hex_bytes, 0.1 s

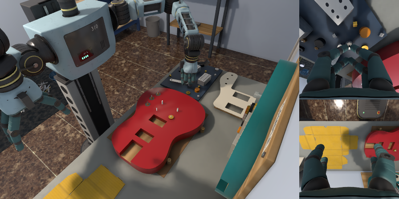R -304 363 298, 0 100 0, 60 0 80, 112, tips 19 -66 131, 19 66 131, -19 66 131, -19 -66 131. L 143 638 753, -9 100 -1, 8 0 -100, 3, tips 19 10 130, 19 -9 130, -19 -7 131, -19 4 131. Base. Camera 684, -5 71 71, 100 7 0

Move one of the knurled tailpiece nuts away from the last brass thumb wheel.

800800800800800800000800800800800800800800800800800800800700794802800800800FF1800800800800800800800800800800800800800800800
